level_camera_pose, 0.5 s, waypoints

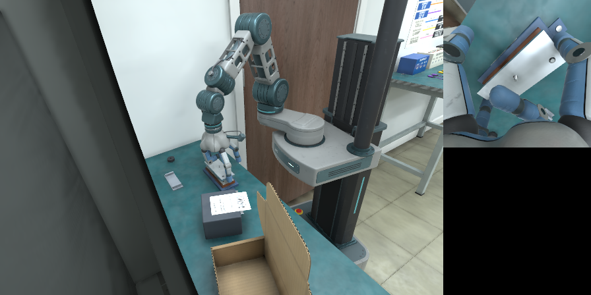R -62 551 756, 0 100 0, -87 0 -49, 46, tips 0 -89 158, 79 0 160, 0 -24 99, -76 0 161. Base. Camera 1405, -5 52 85, 100 9 0
R484638439500600500413500451046t500500500i500500500m500500500r500500500 B500500500

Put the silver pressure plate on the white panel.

R484640439500600500413500451046i501500501r499500501
